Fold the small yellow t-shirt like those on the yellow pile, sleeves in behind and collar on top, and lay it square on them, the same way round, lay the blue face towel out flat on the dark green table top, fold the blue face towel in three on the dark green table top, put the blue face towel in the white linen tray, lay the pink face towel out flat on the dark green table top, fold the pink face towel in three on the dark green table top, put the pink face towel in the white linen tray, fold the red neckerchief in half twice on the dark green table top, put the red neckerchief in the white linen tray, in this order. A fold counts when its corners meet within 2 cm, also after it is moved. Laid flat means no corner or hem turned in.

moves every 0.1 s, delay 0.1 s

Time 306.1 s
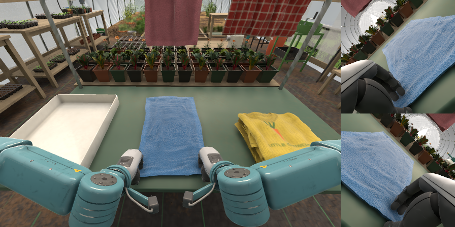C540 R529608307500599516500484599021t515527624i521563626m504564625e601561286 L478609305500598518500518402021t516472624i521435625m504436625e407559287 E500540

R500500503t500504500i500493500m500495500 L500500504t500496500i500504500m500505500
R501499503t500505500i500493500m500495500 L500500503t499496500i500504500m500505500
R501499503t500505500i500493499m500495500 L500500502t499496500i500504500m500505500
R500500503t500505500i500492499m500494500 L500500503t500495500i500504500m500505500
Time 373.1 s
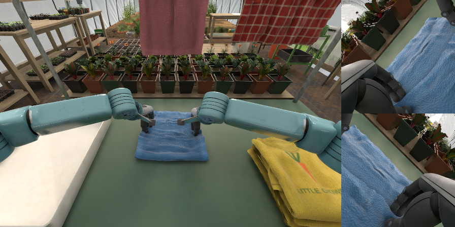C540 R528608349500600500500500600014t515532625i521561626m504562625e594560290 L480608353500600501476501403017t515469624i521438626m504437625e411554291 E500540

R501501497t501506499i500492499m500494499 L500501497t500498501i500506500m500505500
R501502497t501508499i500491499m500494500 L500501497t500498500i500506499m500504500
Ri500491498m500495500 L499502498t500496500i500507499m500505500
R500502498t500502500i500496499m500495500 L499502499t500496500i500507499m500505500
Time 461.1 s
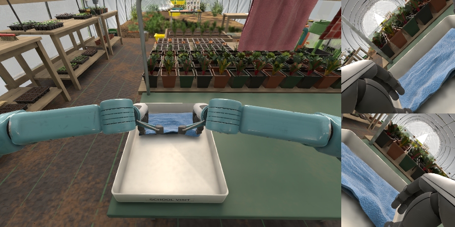C540 R527595341500598519500481598026t515526624i521567626m504568625e599556289 L479595341500598519500519402026t515474624i521432625m504433625e408554289 E500540

hold
R500499500t500497500i500503500m500503500 L500499500t500503500i500497500m500497500
R501492501500501502500 L498492501500499498500
R501483501500502504500 L497484501501498496500
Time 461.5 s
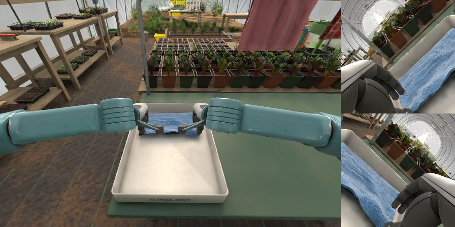C540 R527594341499598519500481598028t515525624i521569626m504569625e599556289 L479594341501598519501519402029t515475624i521431625m504431625e408554289 E500540

R502474502501503506500 L494475502501497494500
R504468503501504508500 L492469503501497492500
R505466505501504509500e509486497 L491466505501496491500
R506467507501504509500 L490467506501496491500
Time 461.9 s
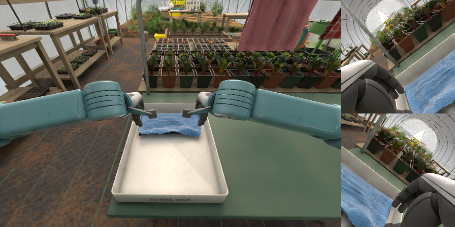C540 R528583343491598520506480598032t515524624i521570626m504571625e601553288 L477583342510597520507520402032t515477624i521429625m504430625e404551288 E500540

R507472507501505511500 L490472507501495489500
R507479507501506513500 L491479507501494487500e487495492
R508482508501506513500 L491482508501494487500
R508483509501506513500 L491482510501494487500
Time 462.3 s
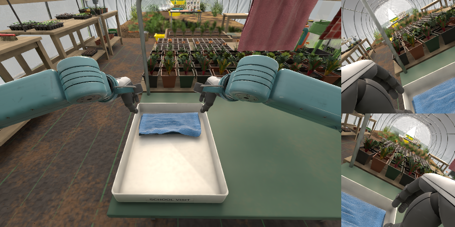C540 R531572346476594523517481597032t515523624i521570626m504571625e605550286 L474572345524594523518519403032t515477624i521429625m504430625e400548285 E500540

R510483511501507514500 L490483512501494486500
R510483513501506514500 L490484513501494486500
R511485514501506513500 L490485513501494487500
R510487513501505511500 L491487512501494489500
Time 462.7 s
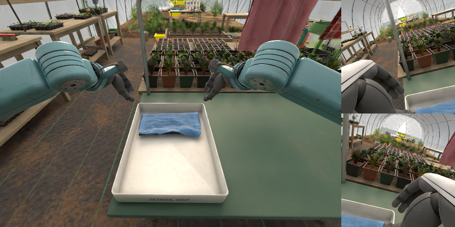C540 R534564351460587527529485594032t515523624i521570626m504571625e608550284 L470564351541587527530515406032t515477624i521429625m504430625e396548282 E500540

R508490510501504509500 L492490510501496491500
R506493507501503506500 L494493507501497494500
R503496504501502503500 L497496503501498497500
hold
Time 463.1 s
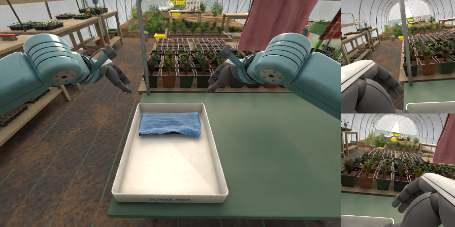C540 R537560355451582530536487592032t515523624i521570626m504571625e610551282 L467560354549582531537512408032t515477624i521429625m504430625e394549280 E500540

hold
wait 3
L501500500
hold
L501500500
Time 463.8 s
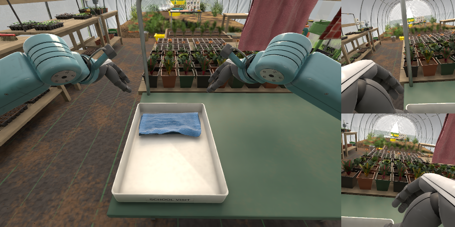C540 R537560355451582531537487592032t515523624i521570626m504571625e610551282 L467560354549582531537513408032t515477624i521429625m504430625e394549280 E500540

hold
hold
L502504498498503502500
L504509496497505505500
L507514493495507508500
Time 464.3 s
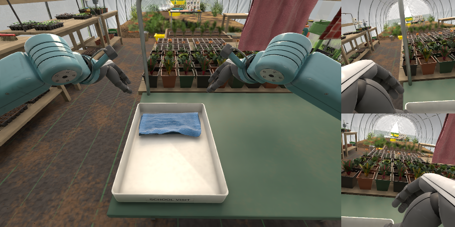C540 R537560355451582531537487592032t515523624i521570626m504571625e610551282 L468561354548583528535512407032t515477624i521429625m504430625e394549281 E500540

L508517491493509510500
L508517491493510510500
L508517492493510510500
L508517492493510511500
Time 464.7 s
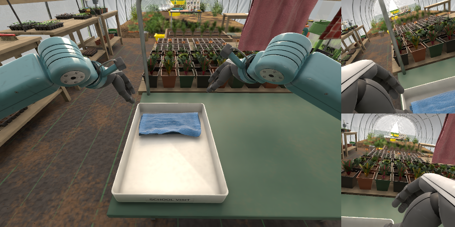C540 R537560355451582531537487592032t515523624i521570626m504571625e610551282 L471568350538591515521507402032t515477624i521429625m504430625e396549282 E500540

L507517492493510511500e508494506
L506516492493510510500
L505515492493509510500
L506517491494509510500
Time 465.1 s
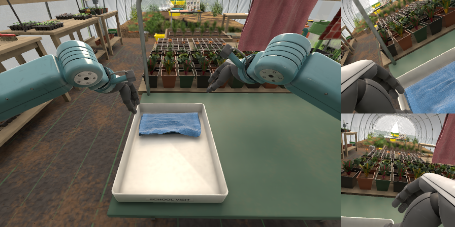C540 R537560355451582531537487592032t515523624i521570626m504571625e610551282 L473576346525597500506499400032t515477624i521429625m504430625e400547285 E500540

L506520490494509509500
L505521488494508508500
L505522486495507508500
L505523487495508508500
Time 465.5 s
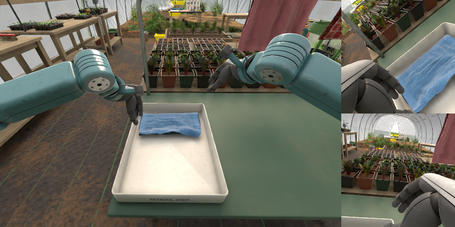C540 R537560355451582531537487592032t515523624i521570626m504571625e610551282 L475585341511599489494490401032t515477624i521429625m504430625e404548288 E500540

L504524490494508508500
L502525495496505506500
L501526498
L500526498
